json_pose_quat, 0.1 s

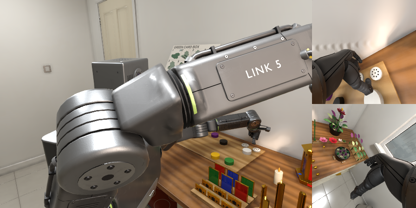R 570 -109 1298, 0 0 -100, 100 0 0, 81, tips 13 -10 103, 18 89 104, 3 90 105, -11 90 102, -24 88 86. L 459 744 918, -1 0 -100, -22 -97 0, 33, tips 13 -8 92, 13 -70 92, 5 -37 62, -8 -34 55, -18 -33 50. Base. Camera 388 -439 1491, -40 87 -29, 91 40 -5
{"right": {"position": [0.570, -0.109, 1.298], "rotation": [0.001, -0.708, -0.707, 0.001], "gripper": 0.081, "thumb": [0.013, -0.010, 0.103], "index": [0.018, 0.089, 0.104], "middle": [0.003, 0.090, 0.105], "ring": [-0.011, 0.090, 0.102], "little": [-0.024, 0.088, 0.086]}, "left": {"position": [0.459, 0.744, 0.918], "rotation": [0.001, 0.994, -0.112, -0.003], "gripper": 0.033, "thumb": [0.013, -0.008, 0.092], "index": [0.013, -0.070, 0.092], "middle": [0.005, -0.037, 0.062], "ring": [-0.008, -0.034, 0.055], "little": [-0.018, -0.033, 0.050]}, "base": [0.000, 0.000, 0.000]}

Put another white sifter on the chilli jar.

{"right": {"position": [0.568, -0.108, 1.299]}, "left": {"position": [0.457, 0.744, 0.918], "rotation": [0.001, 0.994, -0.112, -0.002], "thumb": [0.012, -0.008, 0.092], "index": [0.012, -0.070, 0.092], "ring": [-0.008, -0.034, 0.056], "little": [-0.017, -0.033, 0.050]}, "base": [0.016, -0.009, -0.008]}
